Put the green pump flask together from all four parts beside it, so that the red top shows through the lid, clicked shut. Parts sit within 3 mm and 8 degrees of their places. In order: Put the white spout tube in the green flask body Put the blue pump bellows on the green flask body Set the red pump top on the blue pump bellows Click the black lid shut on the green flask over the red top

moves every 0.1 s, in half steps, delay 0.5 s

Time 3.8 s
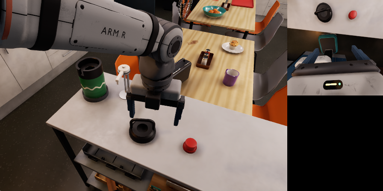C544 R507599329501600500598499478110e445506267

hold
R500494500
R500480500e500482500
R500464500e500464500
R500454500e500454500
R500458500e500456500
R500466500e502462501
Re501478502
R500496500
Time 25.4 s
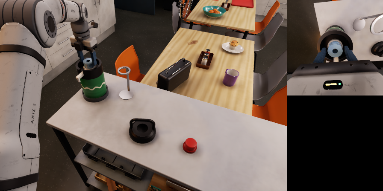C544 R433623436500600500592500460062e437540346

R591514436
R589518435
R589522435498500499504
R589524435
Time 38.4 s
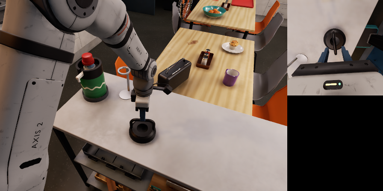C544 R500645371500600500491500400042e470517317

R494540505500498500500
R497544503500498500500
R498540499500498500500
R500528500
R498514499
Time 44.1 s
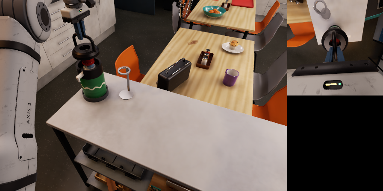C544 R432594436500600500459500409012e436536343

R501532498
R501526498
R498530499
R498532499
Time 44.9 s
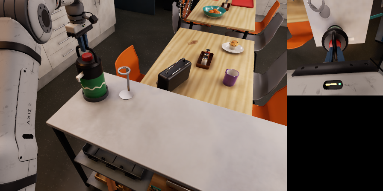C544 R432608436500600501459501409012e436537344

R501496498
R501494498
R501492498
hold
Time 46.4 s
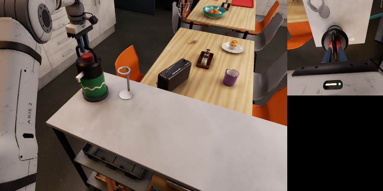C544 R433609436500600500459500409027e437537344

R500440492
R500422485
R500414473
R500420458
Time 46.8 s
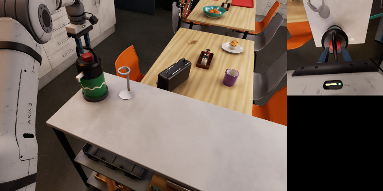C544 R433609436500600500459500409040e437537344

R502434444
R503452436
R502470444
R500484458
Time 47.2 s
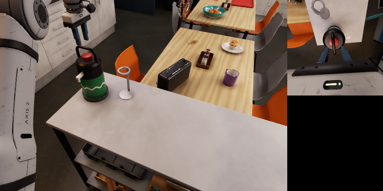C544 R433595434500600500459500409040e437534342

R500496479
hold
R500500500
hold
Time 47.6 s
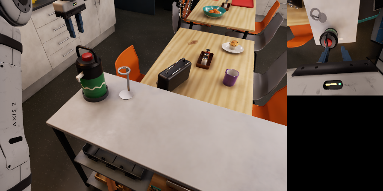C544 R433583423500600500459500409040e437522331

hold
hold
hold
hold
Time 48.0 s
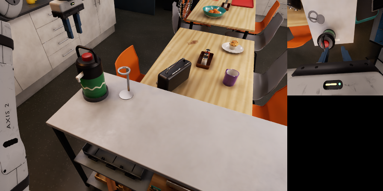C544 R433582419500600500459500409040e437518326

hold
hold
hold
hold
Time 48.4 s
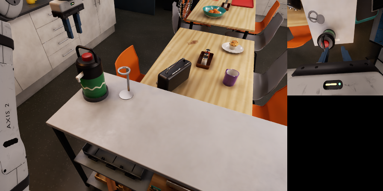C544 R433582419500600500459500409040e437518326

hold
hold
hold
hold
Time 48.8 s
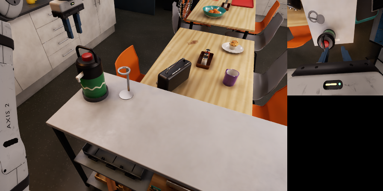C544 R433582419500600500459500409040e437518326

done
